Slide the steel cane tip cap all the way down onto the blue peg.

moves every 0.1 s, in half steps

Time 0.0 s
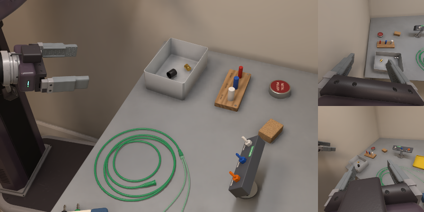C546 R450643421588529537536509407094e401559390 L495646517576562479457523413094e451541530

R498498502500500500460 L498498502
R516506517501502508460
R544518540504504522460
R564526556505506530500
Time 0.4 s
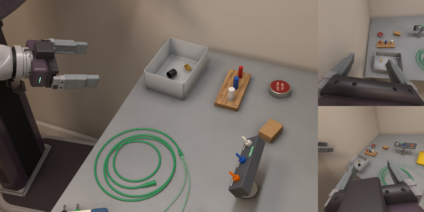C546 R455645425586535536534513407094e409557393 L494645517576562479457523413094e451541530

R566528560503508532500
R562530560503510534460
R560530556503510534460
R558530555503510532475
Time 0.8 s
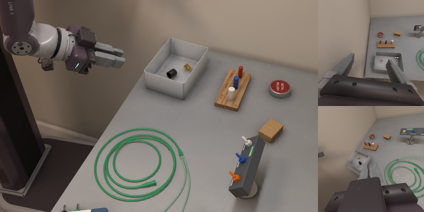C546 R470653439576557532522524405000e431553412 L495646518575562479457523412094e451541530

R556530555503512532500
R555534553503512532500
R555534551501512532500
R553536549499514532500
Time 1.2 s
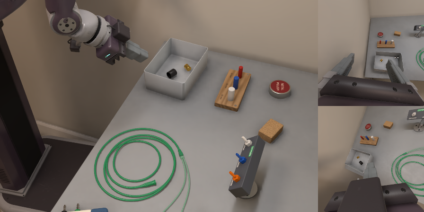C546 R483661449563573527507529404000e442550432 L495646518575562479457523412094e450541530

R551536549499516532500
R534526537515534529500
R514508515541562526500
R498500500555582525500
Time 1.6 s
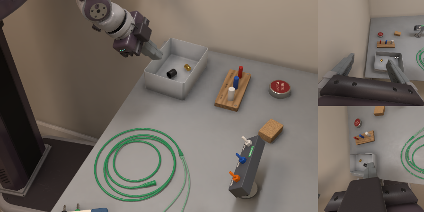C546 R489666455554581522467544417000e447551443 L495646518575562479457523412094e450541530

R496498498559588524500
R498498500560588522500
R498498500560588522500
R498498500560588522500
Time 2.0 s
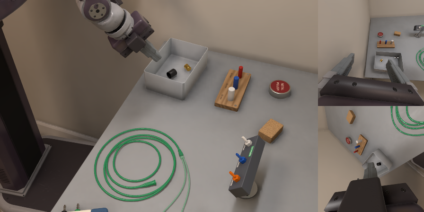C546 R489666455554581522421558481000e448551443 L495646518575562479457523412094e450541530

R500498500558588522500
R511512511543570526500
R529528527517540526500
R540540538499522528500
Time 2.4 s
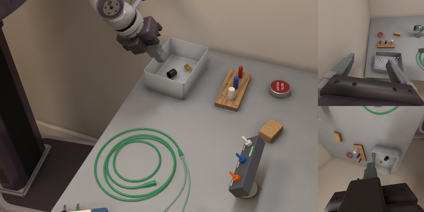C546 R493671459546587518414540530000e451552447 L495646517575562479457523412094e450541530

R540540540491516529500
R538540536489516527500
R533542531486518525500
R531542527484516524500
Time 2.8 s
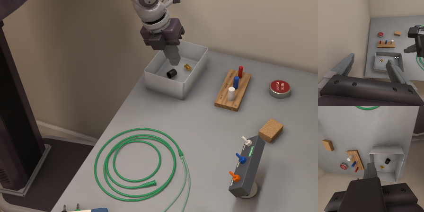C546 R502681466529596504411525539000e456560459 L495646518575562479457523412094e450541530

R528542523482516522500
R522534518484514518500
R513520511487508509500
R504508504492504505500
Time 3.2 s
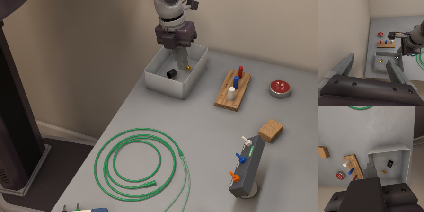C546 R506687470517598492412519544000e459572466 L495646518575562479457523412094e450541530

R500502500
hold
hold
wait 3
R496498498
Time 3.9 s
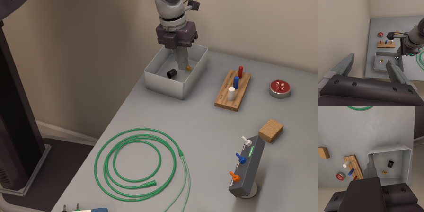C546 R506687470517598491412519544000e460573467 L495646518575562479457523412094e450541530

hold
hold
hold
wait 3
R488524499
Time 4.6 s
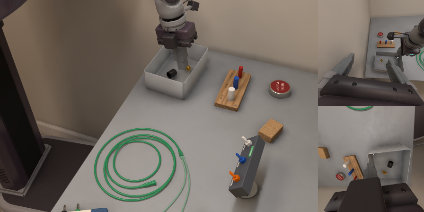C546 R506688470517598491412519544000e459573467 L495646518575562479457523412094e450541530

R480552498
R487562493500498500500
R499558490
R505550487
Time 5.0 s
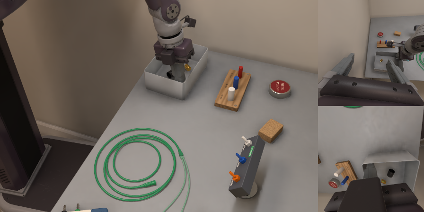C546 R504701468516598491412518544000e461583467 L495646518575562479457523412094e450541530

R505540489
R503526494
R502516496
R498512498
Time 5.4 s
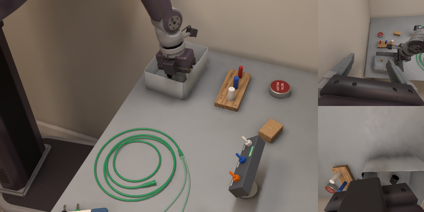C546 R506707467516598491412519544000e461590465 L495646518575562479457523412094e450541530

R498508498
hold
hold
hold
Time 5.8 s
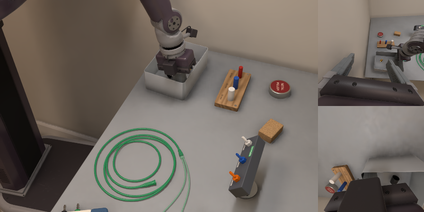C546 R506707467517598491412519544000e461591465 L495646518575562479457523412094e451541530

R486504505
R475504511
R473504511
R475504511502500500500
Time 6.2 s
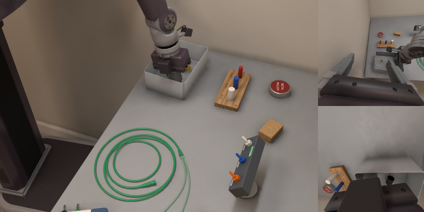C546 R502708469517598491412519544000e461590467 L495646518575562479457523412094e450541530

R477504508
R481506508
R486506505
R490504503
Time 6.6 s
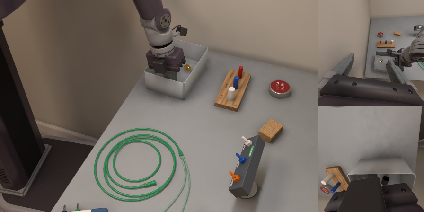C546 R499708470517598491412519544000e460589468 L495646518575562479457523412094e450541530

R494498501
R494492501
R496486498
R500484498500500500530
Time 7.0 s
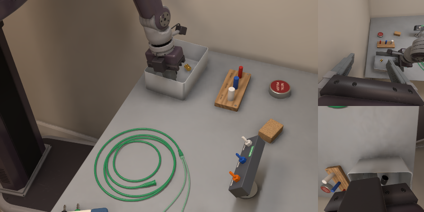C546 R498707471517598492412519544000e460588468 L495646518575562479457523412094e450541530

R506486495
R509490493
R511496493
R509498493
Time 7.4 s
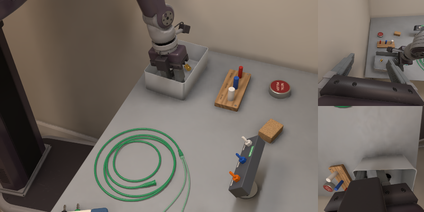C546 R501706469517598492412519544030e460587467 L495646518575562479457523412094e450541530

hold
hold
hold
hold
R498506500
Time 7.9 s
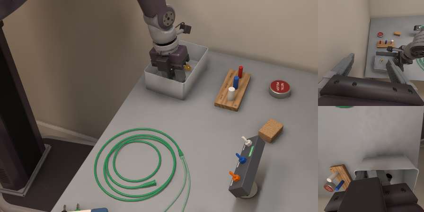C546 R501705469517598492412519544030e460587467 L495646518575562479457523412094e450541530

R500514500
R500518498
R498520498
R498516498
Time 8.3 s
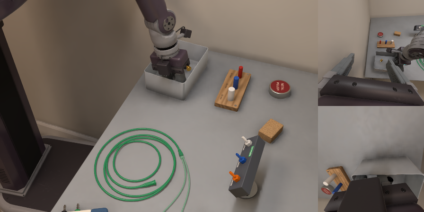C546 R501709469517598492412519544030e461591467 L495646518575562479457523412094e450541530

R498508500
R498502500
hold
hold
R498498498500500500470
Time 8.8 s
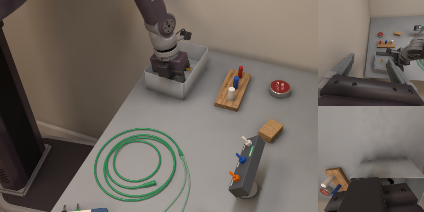C546 R502711469517598492412519544030e460593467 L495646518575562479457523412094e450541530

hold
hold
hold
hold
hold
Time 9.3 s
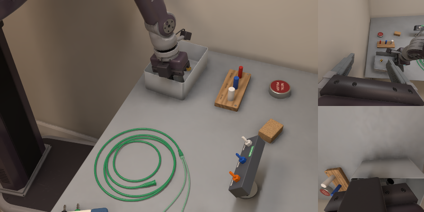C546 R502711469517598492412519544018e460592467 L495646518575562479457523412094e450541530

R499484506
R497466512
R497444512502500504500
R497430506505500510500
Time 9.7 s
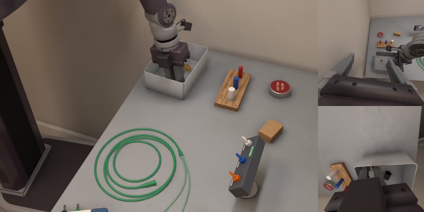C546 R502702471515599493412517544018e460586468 L495646518575562479457523412094e450541530

R498428502505500514500
R498438498505500514500
R492458485505500514500
R487480469507500513500
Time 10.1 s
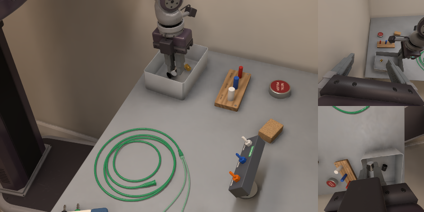C546 R501691470507600496411508545018e460575465 L495646518575562479457523412094e450541530

R483496451507500511500
R480508442505500512500
R484526455505500512500
R490542479505500512500
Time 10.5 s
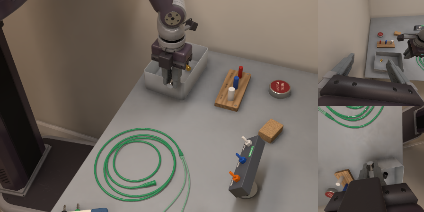C546 R497695460496600502411496545018e462577456 L495646518575562479457523412094e450541530

R495560494505500512500
R498570500505500510500
R498562500507500509500
R498544498507500509500
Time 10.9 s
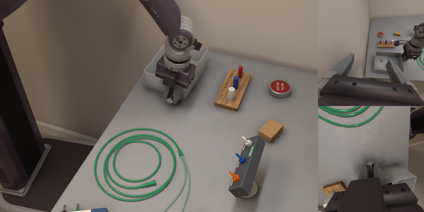C546 R497709459487599506411486544018e463594454 L495646518575562479457523412094e450541530

R498526498
R498514500
R498506500
R496502500502500498510
